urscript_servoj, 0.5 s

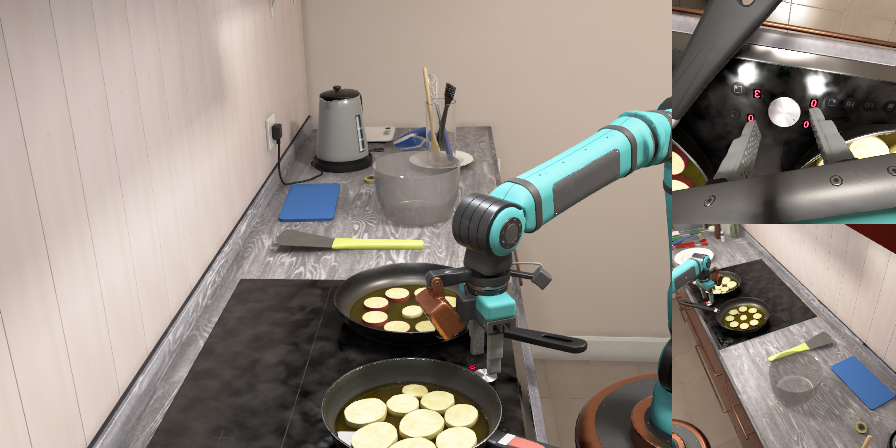R joints -18 11 87 0 82 24, 735 212 47, 0 0 -100, 12 99 0, 53. Camera 1311 1169 717, -31 -88 -37, -93 35 -5
servoj([-0.3062, 0.1835, 1.5189, -0.0021, 1.4346, 0.4257])
rq_move(132)

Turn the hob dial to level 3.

servoj([-0.2894, 0.0554, 1.4867, -0.0693, 1.3831, 0.3135])
rq_move(88)
